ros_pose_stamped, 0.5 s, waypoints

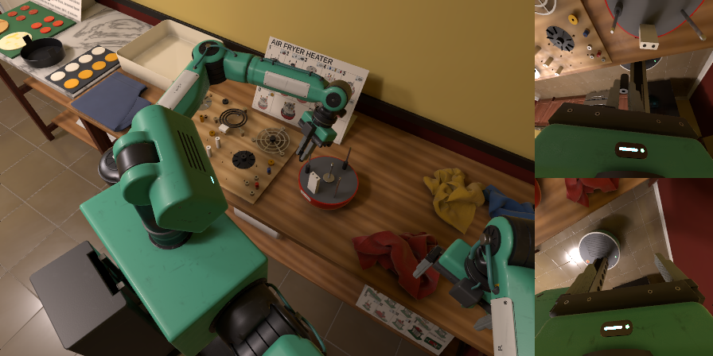R 351 -408 1286, 0 0 -100, 0 -100 0, 110. L 519 92 1091, -42 8 -90, -19 -98 1, 15. Base. Camera -10 -323 1887, 40 43 -81, 74 -67 1
right_pose: {position: {x: 0.3507, y: -0.4081, z: 1.2859}, orientation: {x: -1.000, y: 0.000, z: 0.001, w: 0.001}}
right_gripper: {position: 0.1100}
left_pose: {position: {x: 0.5187, y: 0.0924, z: 1.0909}, orientation: {x: -0.971, y: 0.096, z: 0.219, w: 0.019}}
left_gripper: {position: 0.0147}
base: {forward: 0.0000, left: 0.0000, turn_left: 0.000}

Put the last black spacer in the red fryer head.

right_pose: {position: {x: 0.3508, y: -0.4087, z: 1.2857}, orientation: {x: -1.000, y: 0.000, z: 0.001, w: 0.001}}
left_pose: {position: {x: 0.5733, y: -0.0209, z: 1.0842}, orientation: {x: -0.963, y: 0.161, z: 0.213, w: 0.031}}
left_gripper: {position: 0.0000}
base: {forward: 0.0001, left: 0.0002, turn_left: 0.000}
